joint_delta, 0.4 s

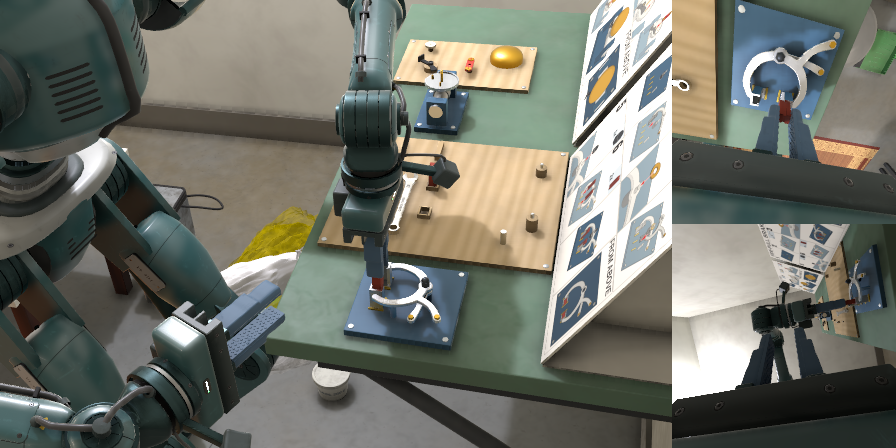R joints 78 72 -94 92 6 58 -18, 487 -231 994, 22 97 1, 0 1 -100, 25. L joints 92 11 -98 79 93 -83 -101, 490 0 861, 0 -1 -100, 20 -98 1, 13. Torso joints 322. Base. Camera 892 -768 1641, -39 66 -64, 89 45 -8

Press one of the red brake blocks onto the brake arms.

R500499500499500500501500 L470496486490476524502487 B500500500
